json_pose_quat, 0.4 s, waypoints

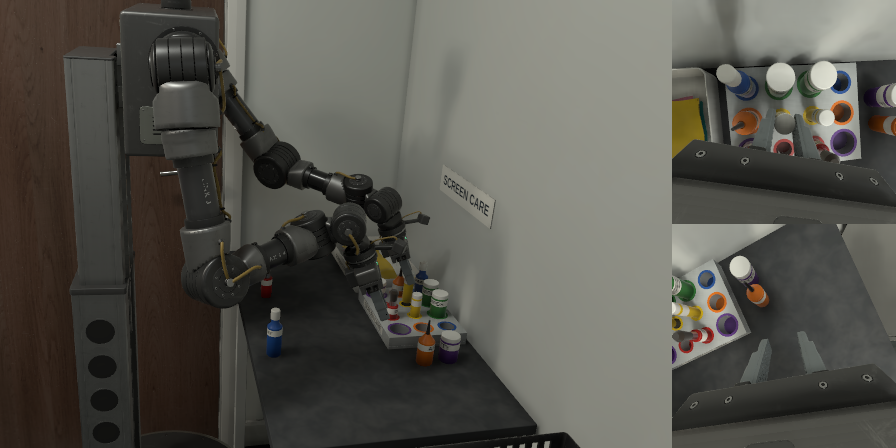R 481 -256 156, 41 -8 -91, -17 -99 1, 38. L 628 1 109, 41 -9 -91, -24 -97 -1, 24. Base. Camera 99 -1439 797, 21 92 -34, 98 -19 7
{"right": {"position": [0.481, -0.256, 0.156], "rotation": [0.022, 0.973, -0.083, 0.214], "gripper": 0.038}, "left": {"position": [0.628, 0.001, 0.109], "rotation": [0.023, 0.969, -0.117, 0.215], "gripper": 0.024}, "base": [0.000, 0.000, 0.000]}

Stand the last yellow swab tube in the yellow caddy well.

{"left": {"position": [0.627, 0.000, 0.105], "gripper": 0.019}, "base": [0.000, 0.000, -0.001]}
